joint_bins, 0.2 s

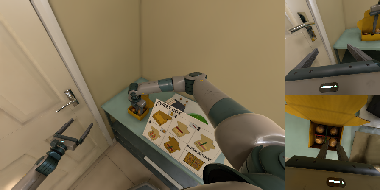R joints 75 28 -99 90 -113 79 123, 640 -171 75, 10 -14 -98, -83 -56 0, 34. L joints 4 47 -33 109 -19 -10 -126, 625 240 130, 87 -46 -18, -48 -87 -11, 128. Torso joints 805. Base. Camera 134 -25 755, 69 -23 -69, -32 -95 0

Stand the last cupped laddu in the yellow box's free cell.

123 126 127 123 124 124 127 65 128 128 128 128 128 128 128 255 128 128 128 128
